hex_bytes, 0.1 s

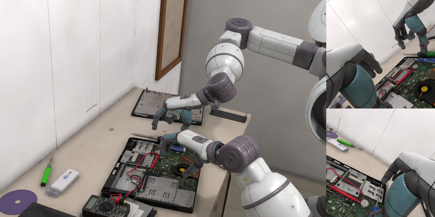R 69 674 1152, -27 96 -5, -94 -25 22, 50, tips 22 10 153, 22 106 155, 9 54 92. L 95 661 948, -37 88 31, 67 48 -57, 75, tips 21 -10 153, 30 -106 154, 6 -106 155. Camera 782, 4 45 89, 100 -8 0

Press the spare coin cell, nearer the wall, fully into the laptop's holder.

7F97F67BF7BE8208009418008008008008008008008008008027FE7F98008008005DF800800800800800800800800800
